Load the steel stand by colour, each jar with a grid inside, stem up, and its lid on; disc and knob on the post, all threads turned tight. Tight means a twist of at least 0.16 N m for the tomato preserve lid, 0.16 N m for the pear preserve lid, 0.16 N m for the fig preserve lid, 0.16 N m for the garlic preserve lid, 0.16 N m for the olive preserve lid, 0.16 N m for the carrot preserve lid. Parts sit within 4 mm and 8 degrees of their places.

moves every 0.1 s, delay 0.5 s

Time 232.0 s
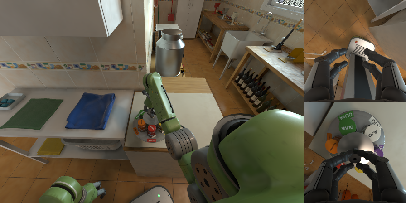C547 R501644367500600500574500567008t520488645i518512645m482509646r482488646e528602298 L436664260500600500567500574040t518528647i518472646m482472646r482528647e465623192

R547507512500505500500
R559514515500508500500e518501504 Le500501500
R564518517500511500500
R564523517500514499500t499508497i500487495m500488494r500513494
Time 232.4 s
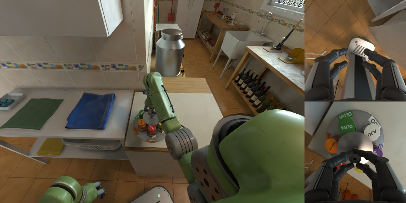C547 R503643368500600500574500567008t520488645i518512645m482509646r482488646e528601298 L436664260500600500567500574040t518528647i518472646m482472646r482528647e465623192

R561528517500516499500t499510496i500485494m500486493r500514493
R554535514501517499500t498511495i500484493m500484492r500516492
R545539512501517499500
R529538507501514499500
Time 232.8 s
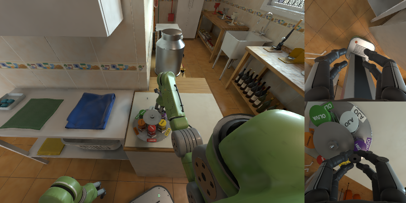C547 R522647373500600500579501561008t520488645i518512645m482509646r482488646e534601299 L436665260500600500567500574040t518528647i518472646m482472646r482528647e465623192

R515532503501511500500
R505523500501508500500
R501514500501505499500
R499506499t499508496i500486494m500486493r500513494
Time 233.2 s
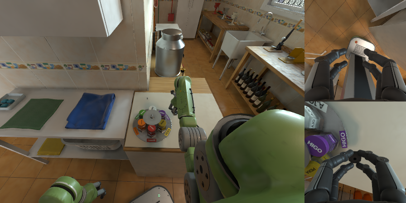C547 R546660380500600499591500542007t520489645i518513645m482509646r482488646e541606304 L436665260500600500567500574040t518528647i518472646m482472646r482528647e465624192

Rt499506498i500489496m500489495r500510496
hold
hold
Rt499505498i500492497m500492496r500508496
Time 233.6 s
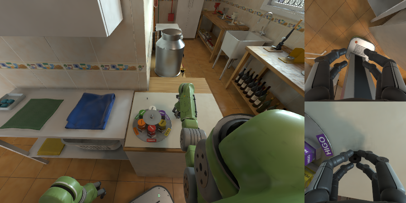C547 R552672382500600499596501528007t520489645i518513645m482509646r482488646e544612305 L436665260500600500567500574040t518528647i518472646m482472646r482528647e465624192

R500499499t499496500i500501499m500503499r500499499
Rt499487501i500512501m500515501r500488501
R500499499t499484501i500516501m500519501r500484501
Ri500514501m500516501r500485501
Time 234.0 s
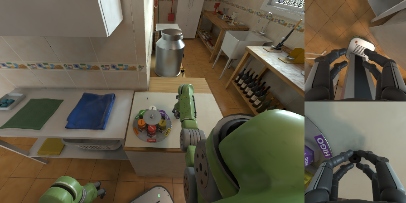C547 R552673382500600500596500527008t520488646i518512645m482509646r482488646e544613305 L436665260500600500567500574040t518528647i518472646m482472646r482528647e465624192

Rr500492500
R500497499m500503500r500497500
R500496499
R500496499
